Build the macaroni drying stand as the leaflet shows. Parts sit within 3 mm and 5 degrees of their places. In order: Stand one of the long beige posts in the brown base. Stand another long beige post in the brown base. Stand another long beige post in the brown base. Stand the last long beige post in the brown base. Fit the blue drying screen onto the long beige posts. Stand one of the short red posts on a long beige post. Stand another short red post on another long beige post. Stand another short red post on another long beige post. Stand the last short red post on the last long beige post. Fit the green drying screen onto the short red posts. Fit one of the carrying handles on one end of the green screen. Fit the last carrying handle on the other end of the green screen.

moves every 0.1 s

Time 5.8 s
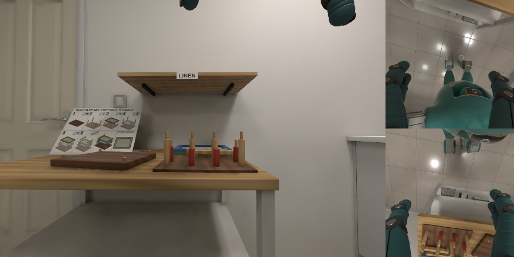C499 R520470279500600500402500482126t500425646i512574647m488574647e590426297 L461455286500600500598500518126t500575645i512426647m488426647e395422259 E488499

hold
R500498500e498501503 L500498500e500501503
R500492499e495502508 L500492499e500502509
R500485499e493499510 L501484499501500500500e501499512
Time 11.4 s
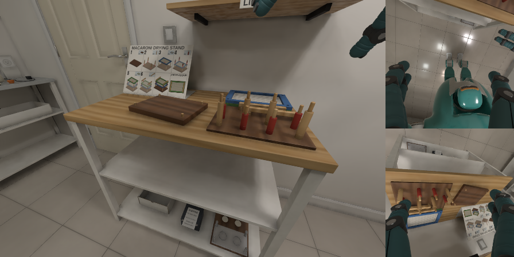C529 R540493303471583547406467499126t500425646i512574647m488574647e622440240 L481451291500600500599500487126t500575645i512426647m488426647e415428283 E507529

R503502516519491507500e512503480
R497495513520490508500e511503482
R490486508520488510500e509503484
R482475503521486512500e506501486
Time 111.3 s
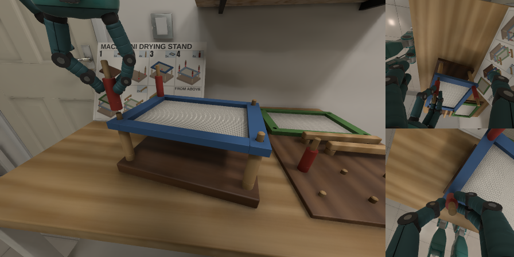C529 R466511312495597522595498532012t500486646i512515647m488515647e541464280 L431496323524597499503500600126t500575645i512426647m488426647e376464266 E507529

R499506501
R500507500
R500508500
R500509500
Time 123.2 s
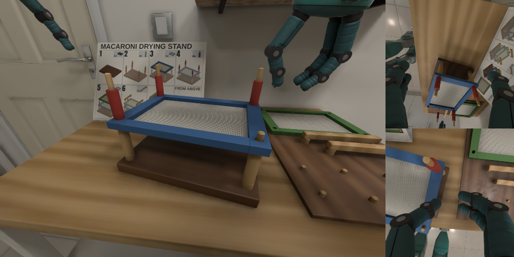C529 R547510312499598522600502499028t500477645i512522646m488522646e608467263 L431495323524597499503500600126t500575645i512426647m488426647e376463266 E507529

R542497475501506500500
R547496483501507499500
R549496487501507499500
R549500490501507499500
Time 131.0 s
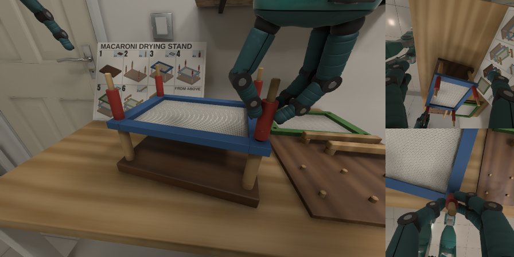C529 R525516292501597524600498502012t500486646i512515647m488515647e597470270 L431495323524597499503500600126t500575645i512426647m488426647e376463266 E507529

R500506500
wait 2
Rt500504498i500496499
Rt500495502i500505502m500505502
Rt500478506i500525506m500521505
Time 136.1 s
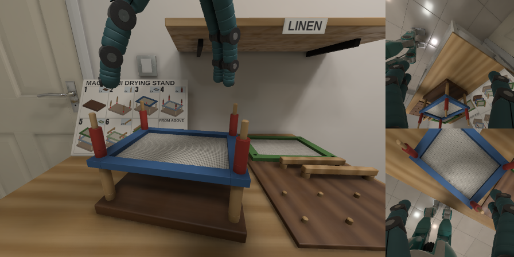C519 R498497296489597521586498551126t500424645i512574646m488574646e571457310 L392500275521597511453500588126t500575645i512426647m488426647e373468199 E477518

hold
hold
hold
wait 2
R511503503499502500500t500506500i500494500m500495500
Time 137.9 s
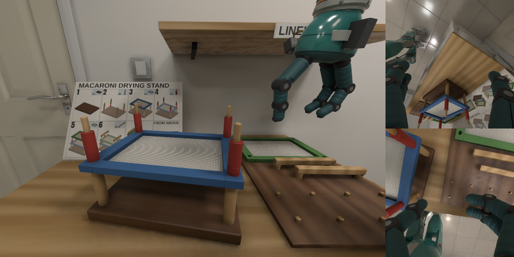C518 R554513314495599509598504520059t500455644i512531632m488531633e625453280 L391500272521597512450500587126t500575645i512426647m488426647e374468195 E475518

R550513517496509499500t500510489i500497499m500497498
R550514516497509499500t500512488m500498499
R549514515497509499500t500509494m500498499
R545515515497509499500t500500503i500497499m500497499
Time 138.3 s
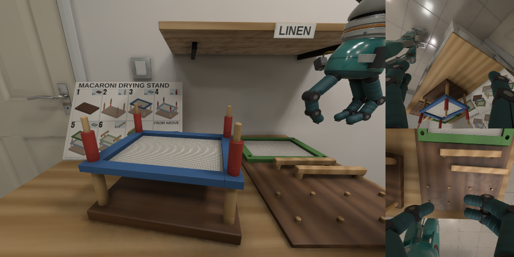C518 R576519320496600503600504506043t500469631i512528631m488529631e630446268 L391500272521597512450500587126t500575645i512426647m488426647e374468195 E475518

R540516513497508499500t500496503i500499500m500499500
R529515509498505500500t500500497
R517513505499503500500t500503495i500501500
R507508502t500504496
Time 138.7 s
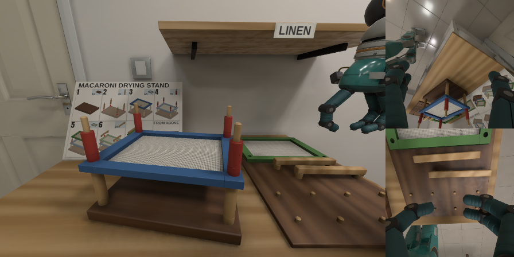C518 R589525324496600500600504497043t500468631i512527631m488528630e631445266 L391500272521597512450500587126t500575645i512426647m488426647e374468195 E475518

Rt500499500i500500499
Rt500502499i500501500
hold
R500501500t500502499 L500501500
R500507500499500499500t500501500e497503504 L500509501499500499500e498507502
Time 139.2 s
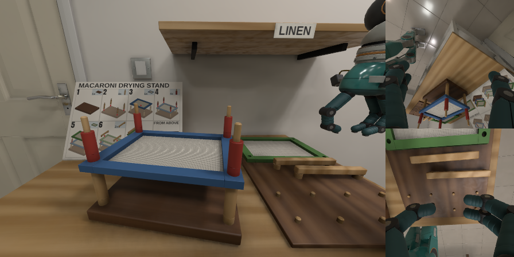C518 R590526324497600500600503496041t500471629i512528631m488528630e631445266 L391501272521597512450500587126t500575645i512426647m488426647e374468195 E475518

R500517500498500499500e493503506 L499519501498500499500e494516504
R499525500498500500500e487501507 L499527501498500499500e492524504
R500526500499500500500e485499505 L500526501e492524501
R501523499e485499503 L500523500e493522499
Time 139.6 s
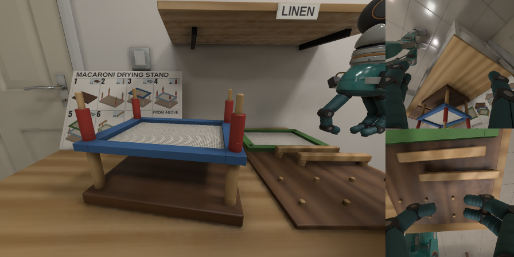C518 R589527325498600497600502496040t500471629i512528631m488528630e626435270 L391502273522597509450503587126t500575645i512426647m488426647e371466197 E475518

R500519499e485500501 L500519499e494520500
R500517500e485502499 L501516499e495520500
R500518501501500501500e485504499 L501517500e496521500
R500518501e486506498 L500517500501500501500e497521500
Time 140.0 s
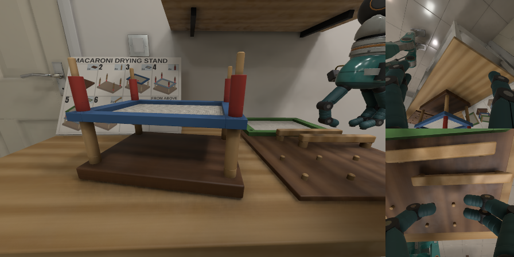C518 R589522326497600498600503496040t500471629i512528631m488528630e619424272 L390498274522597510450502587126t500575645i512426647m488426647e368463198 E475518

R501517500501500500500e487507498 L500515499e497521499
R501513500501500500500e488507496 L500511499501500500500e498519500
R500506500501500501500e491505495 L500505499501500500500e499514501
R499501500501500501500e496501496 L500500500
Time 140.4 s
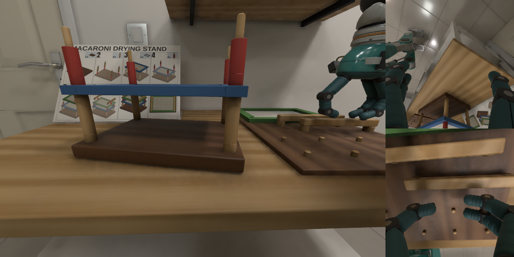C518 R588518327496600500600503496040t500471629i512528631m488528630e613417271 L389492275521597512450500587126t500575645i512426647m488426647e366462199 E475518

hold
hold
hold
hold
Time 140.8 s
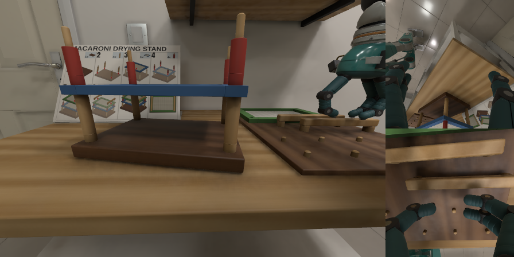C518 R588518327496600500600504496040t500471629i512528631m488528630e613417271 L389492275521597512450500587126t500575645i512426647m488426647e366462199 E475518

R506497509
R513493521
R520495533 L501501500
R525499542
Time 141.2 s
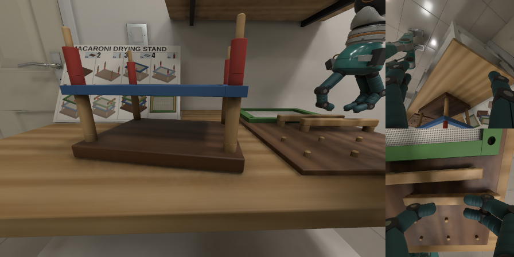C518 R595515338496600500600504497040t500471629i512528631m488528630e615421274 L390492275521597512450501587126t500575645i512426647m488426647e366462199 E475518

R528502546
R528503547
R526504548500500499500
R524504548
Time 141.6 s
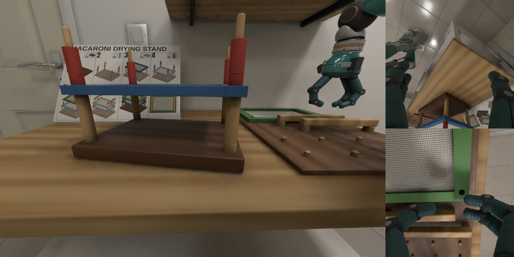C518 R606516359496600500600504497040t500471629i512528631m488528630e619437287 L390492275521597512450500587126t500575645i512426647m488426647e366462199 E475518

R521507547
R516508544
R508508534500501499500
R502506523
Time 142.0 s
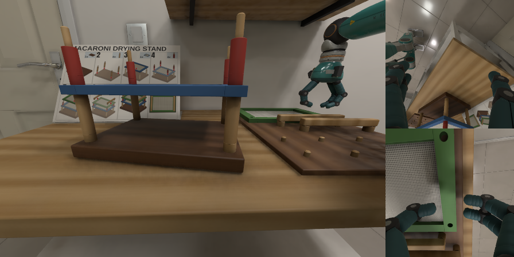C518 R612519376496600499600504496040t500471629i512528631m488528630e616461301 L390492275521597511450501587126t500575645i512426647m488426647e366462199 E475518

R500502512
hold
R501500501
hold
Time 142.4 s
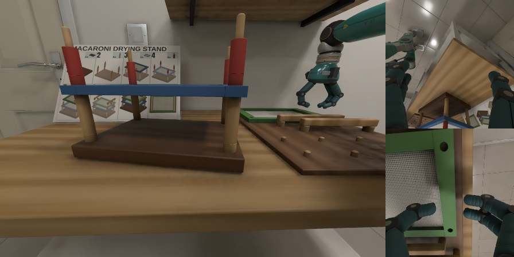C518 R613520378497600500600503496040t500471629i512528631m488528630e614464304 L390492275521597511450501587126t500575645i512426647m488426647e366462199 E475518

R499501501
R498506501501500500500
R497512502
R498513502
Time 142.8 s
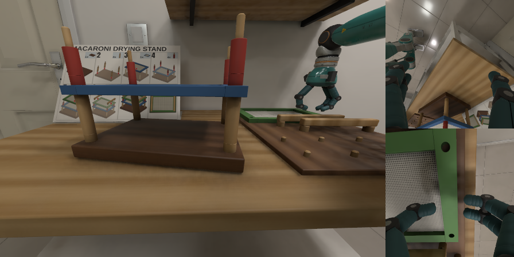C518 R612523379497600501600503497040t500471629i512528631m488528630e614465304 L390492275521597511450501587126t500575645i512426647m488426647e366462199 E475518

R499512501
R499507500
hold
R500500500501500500500
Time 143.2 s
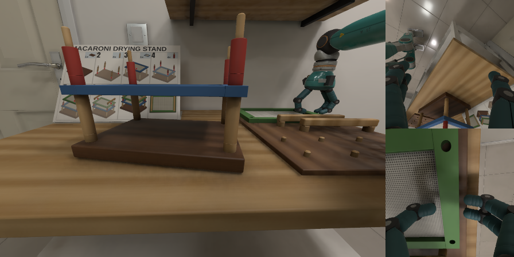C518 R611525379497600501600503497040t500471629i512528631m488528630e614466304 L390492275521597511450501587126t500575645i512426647m488426647e366462199 E475518

hold
hold
hold
R500501500
R500503500
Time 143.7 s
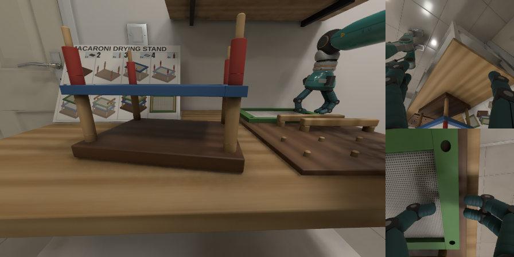C518 R612526379497600502600503496040t500471629i512528631m488528630e614465303 L390492275521597511450501587126t500575645i512426647m488426647e366462199 E475518

R500504500
R500503500
R500503500
R500503500
